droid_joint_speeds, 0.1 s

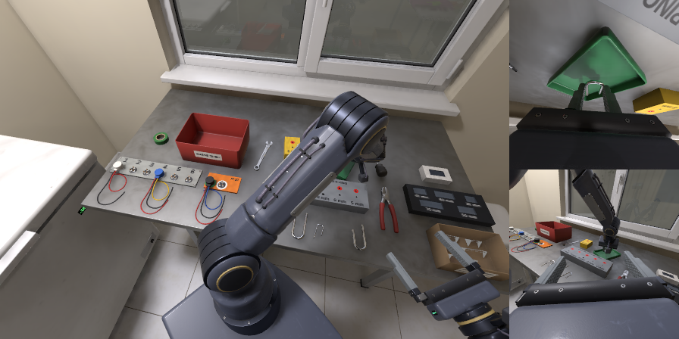R joints 1 29 -11 132 95 70 0, 398 -37 207, 34 94 -7, 92 -32 22, 110. L joints -16 57 -27 79 -48 36 95, 637 298 39, 33 46 -82, -83 55 -2, 33. Torso joints 468. Camera 20 58 695, 38 48 -79, 78 -62 0

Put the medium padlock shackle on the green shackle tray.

[0.00, 0.00, 0.00, 0.00, 0.00, 0.00, 0.00, 0.00, 0.01, 0.12, -0.05, 0.00, -0.04, -0.09, 0.07, 1.00, 0.000]
